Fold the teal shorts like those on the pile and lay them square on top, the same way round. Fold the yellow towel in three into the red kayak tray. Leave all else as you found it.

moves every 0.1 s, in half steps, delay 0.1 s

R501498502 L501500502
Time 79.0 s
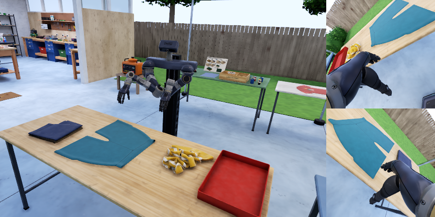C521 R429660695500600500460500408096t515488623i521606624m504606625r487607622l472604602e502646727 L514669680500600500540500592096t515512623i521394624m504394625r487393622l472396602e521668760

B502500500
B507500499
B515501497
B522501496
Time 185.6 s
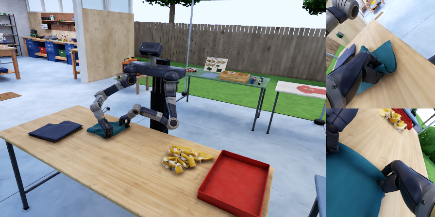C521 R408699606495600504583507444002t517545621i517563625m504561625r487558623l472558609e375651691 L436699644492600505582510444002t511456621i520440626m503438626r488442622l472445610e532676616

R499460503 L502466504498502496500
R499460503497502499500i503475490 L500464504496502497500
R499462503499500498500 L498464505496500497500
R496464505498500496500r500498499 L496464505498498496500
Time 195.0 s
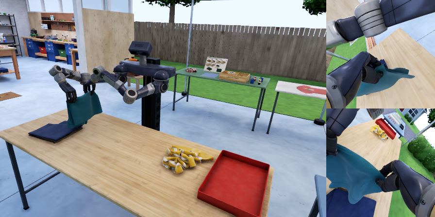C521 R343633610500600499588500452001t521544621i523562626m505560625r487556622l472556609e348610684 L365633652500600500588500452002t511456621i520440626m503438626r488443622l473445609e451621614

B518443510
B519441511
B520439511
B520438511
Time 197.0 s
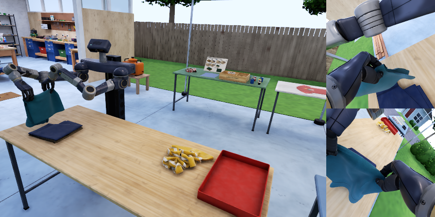C521 R268633612500600499592500462001t521545621i521563626m505560625r487555622l472555609e262610686 L286633655500600500592500462002t511456621i520440626m503438626r488443622l473445609e373621627

hold
hold
hold
hold
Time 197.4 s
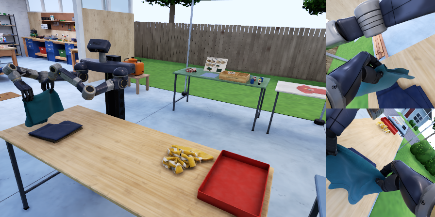C521 R267633612500600499592500462001t521545621i521563626m505560625r487555622l472555609e262610686 L285633655500600500592500462002t511456621i520440626m503438626r488443622l473445609e372621627

R504498503
hold
hold
hold
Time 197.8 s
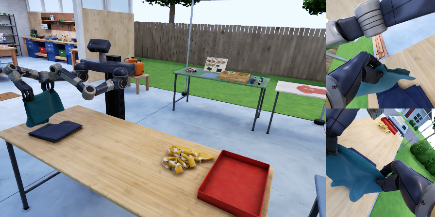C521 R267633612500600499592500462001t521545621i521563626m505560625r487555622l472555609e262610686 L285633655500600500592500462002t511456621i520440626m503438626r488443622l473445609e372621627

hold
hold
hold
hold
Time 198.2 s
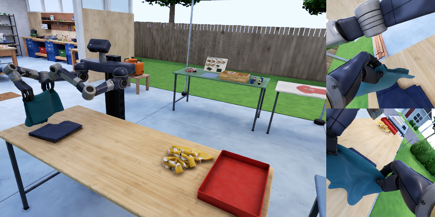C521 R267633612500600499592500462001t521545621i521563626m505560625r487555622l472555609e262610686 L285633655500600500592500462002t511456621i520440626m503438626r488443622l473445609e372621627

hold
hold
hold
hold
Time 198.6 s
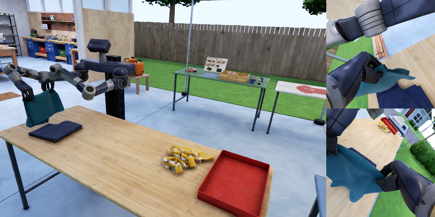C521 R267633612500600499592500462001t521545621i521563626m505560625r487555622l472555609e262610686 L285633655500600500592500462002t511456621i520440626m503438626r488443622l473445609e372621627

hold
hold
hold
hold
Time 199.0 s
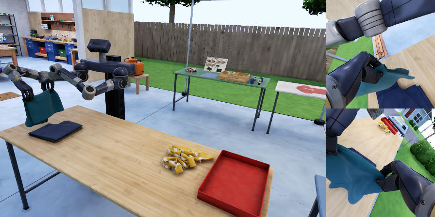C521 R267633612500600499592500462001t521545621i521563626m505560625r487555622l472555609e262610686 L285633655500600500592500462002t511456621i520440626m503438626r488443622l473445609e372621627

hold
hold
hold
hold
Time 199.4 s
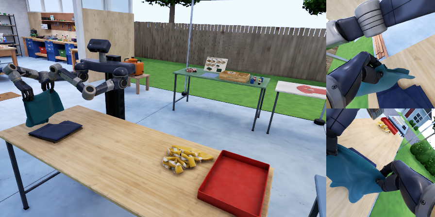C521 R267633612500600499592500462001t521545621i521563626m505560625r487555622l472555609e262610686 L285633655500600500592500462002t511456621i520440626m503438626r488443622l473445609e372621627

hold
hold
hold
hold
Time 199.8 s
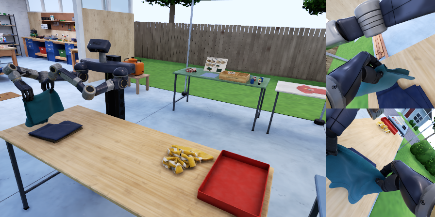C521 R267633612500600499592500462001t521545621i521563626m505560625r487555622l472555609e262610686 L285633655500600500592500462002t511456621i520440626m503438626r488443622l473445609e372621627

hold
hold
hold
hold
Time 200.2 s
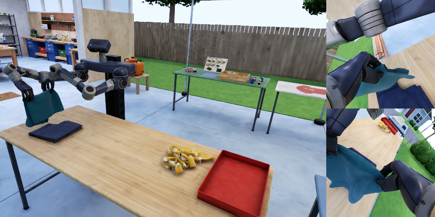C521 R267633612500600499592500462001t521545621i521563626m505560625r487555622l472555609e262610686 L285633655500600500592500462002t511456621i520440626m503438626r488443622l473445609e372621627

hold
hold
hold
hold
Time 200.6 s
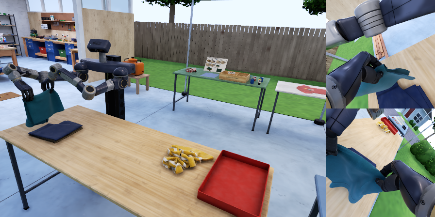C521 R267633612500600499592500462001t521545621i521563626m505560625r487555622l472555609e262610686 L285633655500600500592500462002t511456621i520440626m503438626r488443622l473445609e372621627

hold
hold
hold
hold
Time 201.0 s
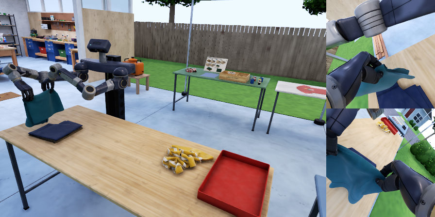C521 R267633612500600499592500462001t521545621i521563626m505560625r487555622l472555609e262610686 L285633655500600500592500462002t511456621i520440626m503438626r488443622l473445609e372621627

hold
hold
R501514502 L501514502
R498530501 L498532501
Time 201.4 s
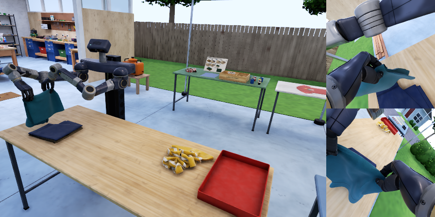C521 R267633612500600499592500462001t521545621i521563626m505560625r487555622l472555609e262610686 L285633655500600500592500462002t511456621i520440626m503438626r488443622l473445609e372621627

R498538501 L497538499
R500536500 L500536500
R503534501 L503534501
R503534501501500502500 L503534501
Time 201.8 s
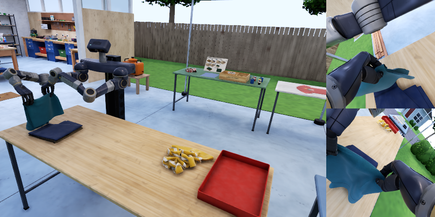C521 R266642611500600499592500462001t521545621i521563626m505560625r487555622l472555609e261615687 L284642655500600500592500462002t511456621i520440626m503438626r488443622l473445609e373626627

R507536501 L506534499
R512534498 L511536499
R516532496 L516534496
R519530497e502516499 L519530494
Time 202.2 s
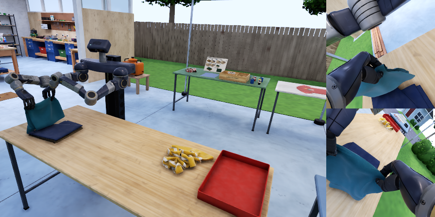C521 R267650611500600500592500462001t521545621i521563626m505560625r487555622l472555609e261620687 L285650655500600500592500462002t511456621i520440626m503438626r488443622l473445609e375632627

R524526494e502510499 L526524493499500503500
R527520492501500502500 L529520491
R534516488502500504500 L533518489502500504500e533520484
R536516487 L534516488
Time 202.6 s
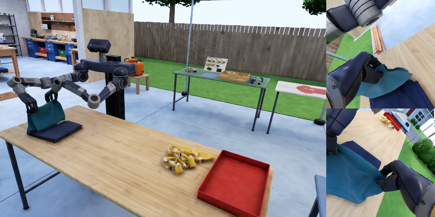C521 R272656609499600501592501462001t521545621i521563626m505560625r487555622l472555609e261623688 L290656653499600500592501462002t511456621i520440626m503438626r488443622l473445609e381638625

R536516487499500503500 L536516487501500502500
R534518491500500504500 L534518488502500504500
R534518491 L533520489
R533518489502500504500 L531520490501500502500
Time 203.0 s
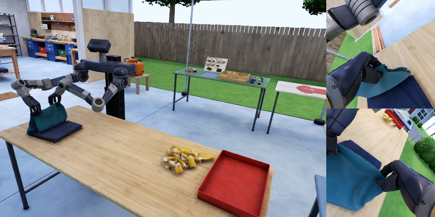C521 R279660606496600501592504462001t521545621i521563626m505560625r487555622l472555609e263626686 L298660650496600502592504462002t511456621i520440626m503438626r488443622l473445609e389643622

R531520490 L531520490499500503500
R531522490499500503500 L531520490500500504500
R531522490500500504500 L531520490502500504500
R531520490502500504500 L530522488
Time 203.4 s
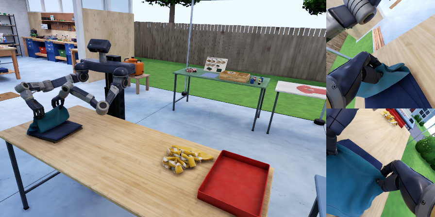C521 R286665603494600502592506462001t521545622i521563626m505560625r487555622l472555609e265629684 L304665647494600503592507462002t511456621i520440626m503438626r488442622l473445609e397650622

R531520490502500504500 L530522488501500502500
R529522491e508500486 L531522490502500504500
R529522491501500502500e509502488 L529524491502500504500
R529522491500500504500 L529522491
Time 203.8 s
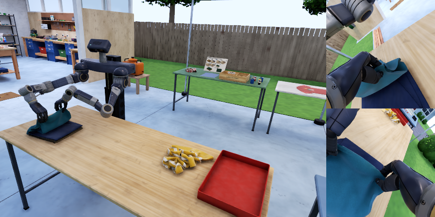C521 R292670601492600504592509462001t521545622i521563626m505559625r487555622l472555609e267630681 L310670645492600504592509462002t511456621i520440626m503438626r488442622l473445609e404656623

R531522490 L529522491500500504500
R531522490502500504500 L529522491
R529522491502500504500 L529522491502498504500e536520512
R529522491 L530524488e536518512
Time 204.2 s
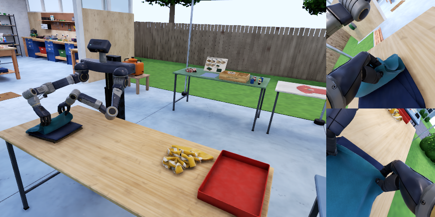C521 R298676599489599505592512463001t521545622i521562626m505559625r487555622l472555609e270632678 L316675642489599504592512462002t511456621i520440626m503438626r488443622l473445609e412662626

R527522492500502504500 L528524489501500502500
R529524491 L527524492502500504500
R529524491501500502500 L529522491
R526522493502500504500 L527520492499500503500
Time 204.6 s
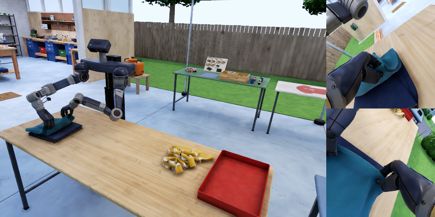C521 R304681596487599505591514462001t521545622i521562626m505559625r487555622l472555609e273634676 L322681640486599506592515463002t511456621i520440626m503438626r488442622l473445609e420667630

R516512496 L518512495
R506502499 L506504499
hold
hold
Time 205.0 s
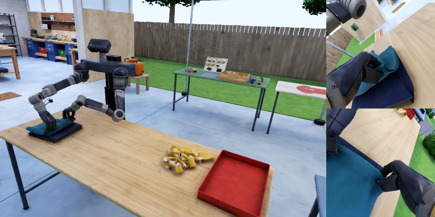C521 R306684595485599506591516462001t521545622i521562626m505559625r487555622l472555609e275635674 L325683639486599506591515463002t511456621i520440626m503438626r488442622l473445609e424669633

hold
hold
R512498498 L511500496501500502500
R523500492501500502500 L521500493502500504500
R526502490502500504500 L525502491502500504500
